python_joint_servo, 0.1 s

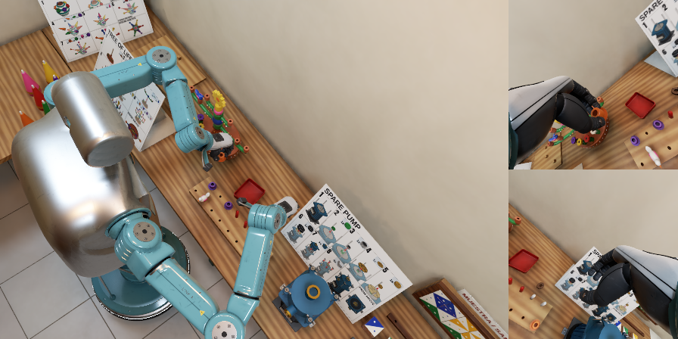R joints 66 78 -48 125 71 -75 38, 440 -329 368, 0 0 -100, 99 13 0, 34, tips 15 22 124, 21 71 125, 4 71 126. L joints 91 6 -90 112 52 -104 108, 410 -33 304, 0 0 -100, -99 -13 0, 16, tips 15 -30 125, 21 -62 125, 4 -60 126. Torso joints 375. Base. Camera 50 -596 1532, 31 34 -89, 85 -53 10
right.servo_j([1.153, 1.361, -0.843, 2.188, 1.239, -1.308, 0.666])
right.gripper.move(0.034)
right.move_thumb(0.015, 0.022, 0.124)
right.move_index(0.021, 0.071, 0.125)
right.move_middle(0.004, 0.071, 0.126)
left.servo_j([1.591, 0.110, -1.574, 1.951, 0.901, -1.818, 1.887])
left.gripper.move(0.016)
left.move_thumb(0.015, -0.030, 0.125)
left.move_index(0.021, -0.062, 0.125)
left.move_middle(0.004, -0.060, 0.126)
torso.move(0.375)
base.move(0.000, 0.000, 0.000)

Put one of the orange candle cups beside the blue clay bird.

right.servo_j([1.155, 1.362, -0.842, 2.189, 1.240, -1.310, 0.666])
right.move_index(0.021, 0.070, 0.125)
left.servo_j([1.671, 0.277, -1.588, 2.034, 0.966, -1.743, 1.835])
left.gripper.move(0.001)
left.move_thumb(0.015, -0.037, 0.123)
left.move_index(0.021, -0.058, 0.125)
left.move_middle(0.004, -0.058, 0.125)
